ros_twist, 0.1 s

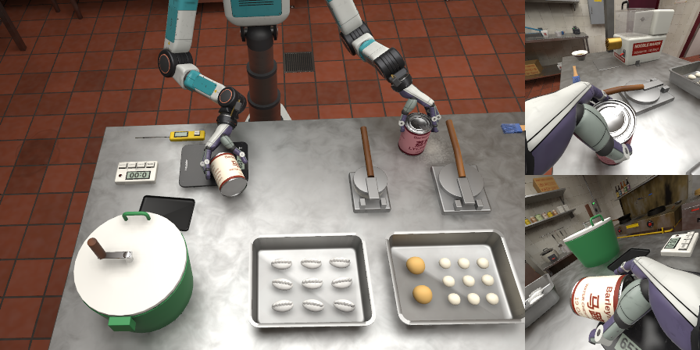R 580 -103 69, 79 37 -48, 43 -90 0, 93, tips 14 -14 120, 21 108 117, 4 108 121, -13 107 119, -28 104 97. L 473 493 97, 59 -5 -80, -9 -100 0, 80, tips 15 0 123, 21 -98 121, 4 -92 123, -13 -91 120, -28 -93 103. Camera 1419 69 1200, -58 -4 -81, 0 100 -5

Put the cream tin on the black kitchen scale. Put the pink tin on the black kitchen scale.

right_twist: {linear: {x: 0.000, y: 0.000, z: 0.000}, angular: {x: 0.00, y: 0.00, z: 0.00}}
right_gripper: {position: 0.090}
right_thumb: {thumb_x: -0.001, thumb_y: 0.014, thumb_z: -0.002}
right_index: {index_x: 0.000, index_y: -0.029, index_z: 0.010}
right_middle: {middle_x: 0.000, middle_y: -0.034, middle_z: -0.001}
right_ring: {ring_x: 0.000, ring_y: 0.077, ring_z: -0.005}
right_little: {little_x: 0.000, little_y: -0.030, little_z: 0.011}
left_twist: {linear: {x: 0.000, y: 0.000, z: 0.000}, angular: {x: 0.00, y: 0.00, z: 0.00}}
left_gripper: {position: 0.065}
left_thumb: {thumb_x: 0.000, thumb_y: 0.000, thumb_z: 0.000}
left_index: {index_x: 0.000, index_y: 0.000, index_z: 0.000}
left_middle: {middle_x: 0.000, middle_y: 0.000, middle_z: 0.000}
left_ring: {ring_x: 0.000, ring_y: 0.000, ring_z: 0.000}
left_little: {little_x: 0.000, little_y: 0.000, little_z: 0.000}
